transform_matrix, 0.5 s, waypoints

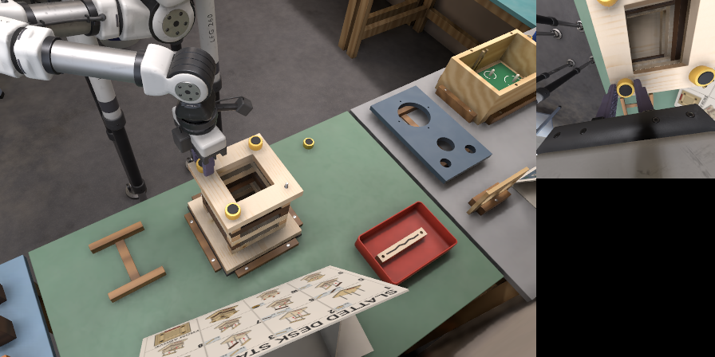R 543 -72 206, 0 0 -100, 100 5 0, 29. Base. Camera 980 -242 841, -45 34 -83, 53 84 6
matrix: -0.045 0.999 0.002 0.543 0.999 0.045 0.003 -0.072 0.003 0.002 -1.000 0.206; gripper: 0.029
base: 0.000 0.000 0.000

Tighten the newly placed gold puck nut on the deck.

matrix: 0.892 0.452 -0.005 0.543 0.452 -0.892 0.004 -0.072 -0.003 -0.006 -1.000 0.205; gripper: 0.000
